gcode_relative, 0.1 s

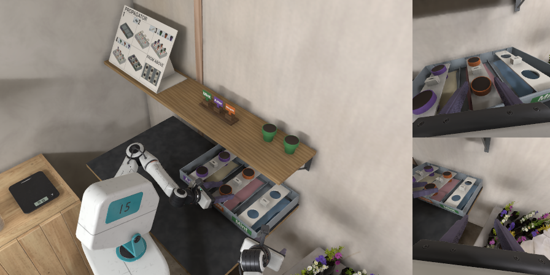R 483 -251 1058, 65 28 -71, 38 -92 0, 77. L 559 111 955, 90 -3 -43, -3 -100 0, 76. Base. Camera -77 -660 2153, 43 61 -66, 82 -57 -1

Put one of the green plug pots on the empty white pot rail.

T2 G91 G1 X-1.1 Y0.1 Z1.3
